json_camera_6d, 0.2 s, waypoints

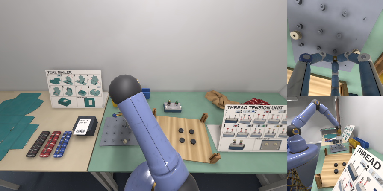R -92 191 873, 0 72 69, 27 -67 70, 12, tips 0 -14 132, 12 7 133, -12 7 133. Base. Camera 789, 0 -72 -69
{"arm": {"position": [-0.092, 0.191, 0.873], "rotation": [-0.963, -0.184, 0.199, 0.271, -0.665, 0.696], "gripper": 0.012, "thumb": [0.000, -0.014, 0.132], "index": [0.012, 0.007, 0.133], "middle": [-0.012, 0.007, 0.133]}, "base": [0.000, 0.000, 0.000]}

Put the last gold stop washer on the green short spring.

{"arm": {"position": [-0.065, 0.157, 0.860], "rotation": [-0.960, -0.184, 0.209, 0.279, -0.665, 0.693], "gripper": 0.000, "thumb": [0.000, -0.011, 0.131], "index": [0.007, 0.005, 0.129], "middle": [-0.008, 0.004, 0.130]}, "base": [0.000, 0.000, 0.000]}
